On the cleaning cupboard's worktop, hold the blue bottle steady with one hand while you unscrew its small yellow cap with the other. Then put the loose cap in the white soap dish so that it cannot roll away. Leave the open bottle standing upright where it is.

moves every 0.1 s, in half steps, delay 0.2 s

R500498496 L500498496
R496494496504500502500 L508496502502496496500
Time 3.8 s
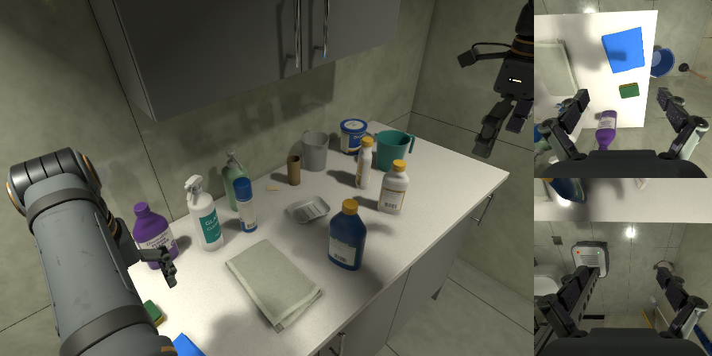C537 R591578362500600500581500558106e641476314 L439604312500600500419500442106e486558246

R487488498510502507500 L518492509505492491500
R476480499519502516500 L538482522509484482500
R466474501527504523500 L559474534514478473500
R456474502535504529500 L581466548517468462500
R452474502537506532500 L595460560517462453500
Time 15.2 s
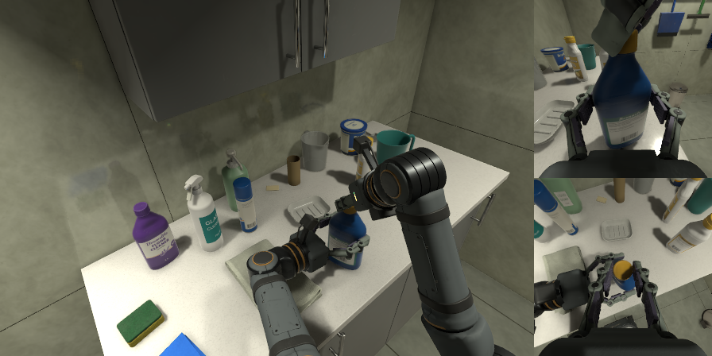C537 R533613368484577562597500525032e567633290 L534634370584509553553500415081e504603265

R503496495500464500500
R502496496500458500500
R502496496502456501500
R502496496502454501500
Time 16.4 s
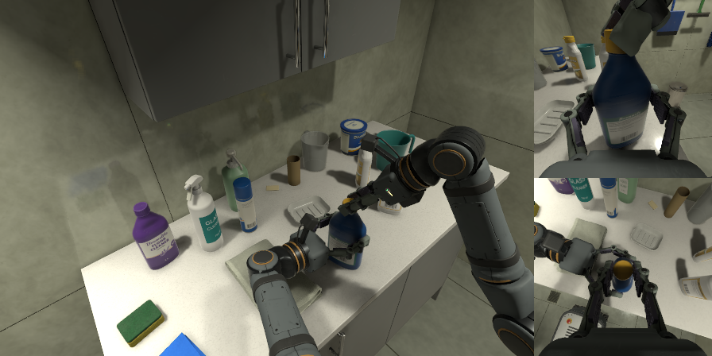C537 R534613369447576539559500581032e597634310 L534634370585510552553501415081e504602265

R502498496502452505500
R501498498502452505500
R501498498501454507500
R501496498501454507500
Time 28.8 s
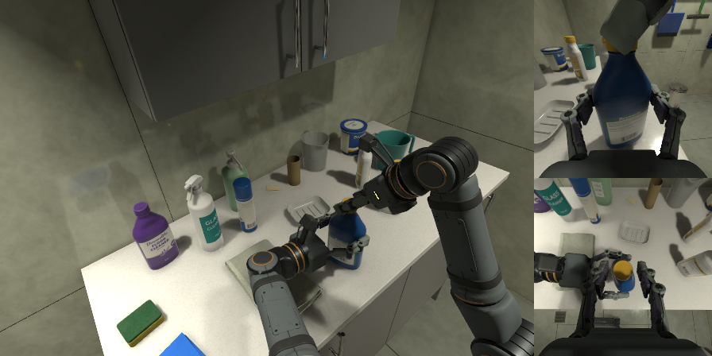C537 R533612368464576555584502554049e581636300 L534634370585509553553500415081e504603265

R497498496501530498500
R497498496501520498460
R497498496501512498460
R499498497500506500460
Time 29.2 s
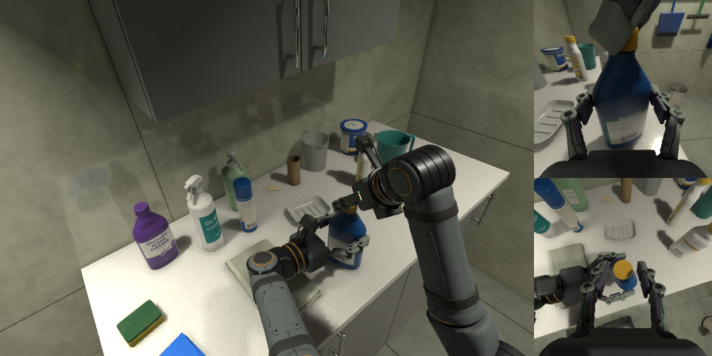C537 R533612368480577561596501529049e568634291 L534634370585509553553500415081e504603265

R499498497500502500460
R499498497500500500467
hold
R499498497500498500500
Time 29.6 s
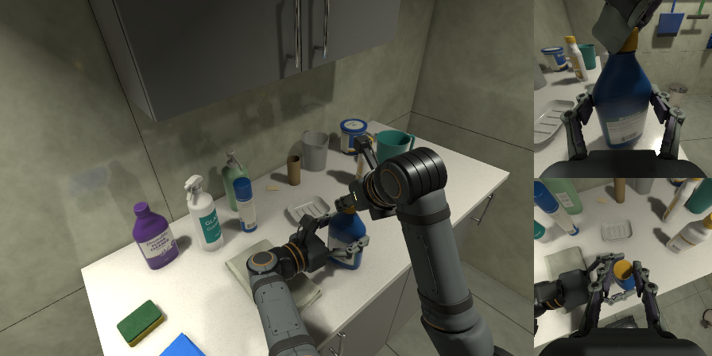C537 R533612368484577562597501524033e566633289 L534634370585509553553500415081e504603265

R499498497500494500500
R499498497500490500500
R499498497500482500500
R501498498500474500500
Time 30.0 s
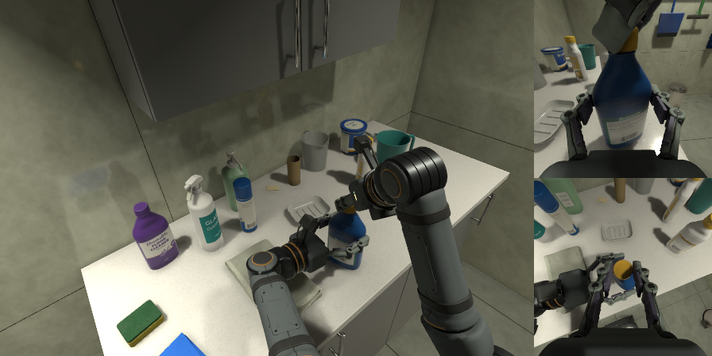C537 R533612368484577562597501525032e566633289 L534634370585509553553500415081e504603265

R501498498502466501500
R501498498502460501500
R501498498502456501500
R501498498502454501500
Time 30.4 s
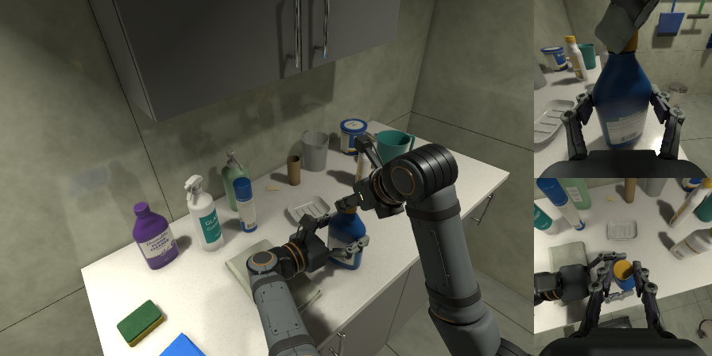C537 R533612368475577559593501537032e571634293 L534634370585510553553500415081e504603265

R501498498502452501500
R501498498502452501500
R501498498502452501500
R499498497504454502500 L502496492
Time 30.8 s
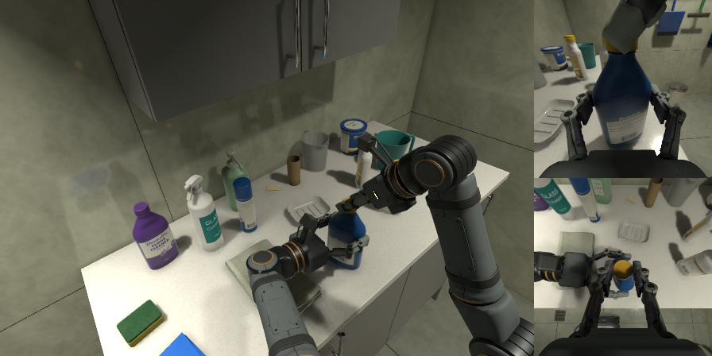C537 R533612368460576551579501561032e584635302 L534634370584511552553500415081e504602265

R499498497503454504500
R499498497503452504500
R501498498503452504500
R501498498503452504500
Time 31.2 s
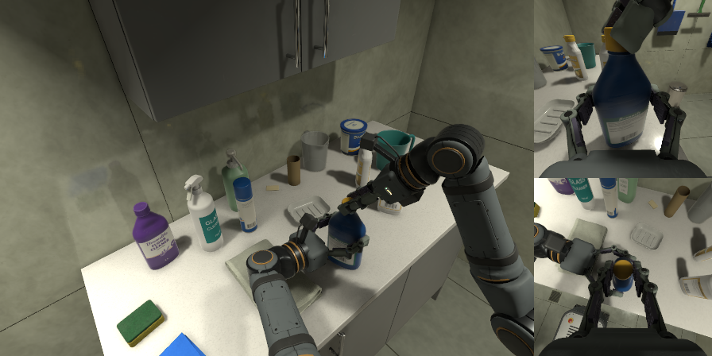C537 R533612369447576538559501580032e596633310 L534634370584511552553500415081e504602265

R499498497503452504500
R499498497503452504500
R499498497502452505500
R500498500502452505500
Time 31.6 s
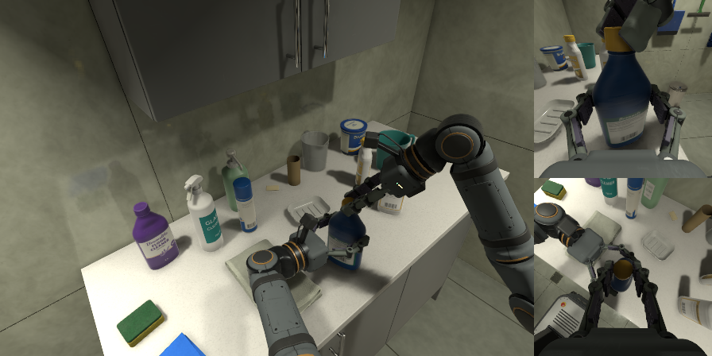C537 R534612369438575522534501594032e605629315 L534634370585511552553500415081e504602265

R500500500500452504500
R500500500501452503500
R501500498501452503500
R501500498503454504500
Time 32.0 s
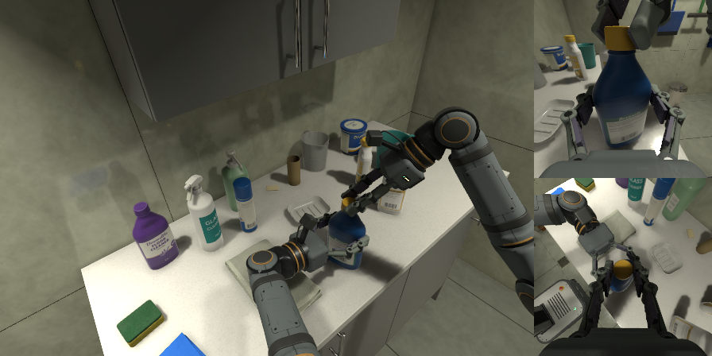C537 R534612369432573503505501600032e608625319 L534634370584511552553500415081e504601265

R499500497501458503500
R499500497501464503500
R499500497499474502500
R499498497499482502500
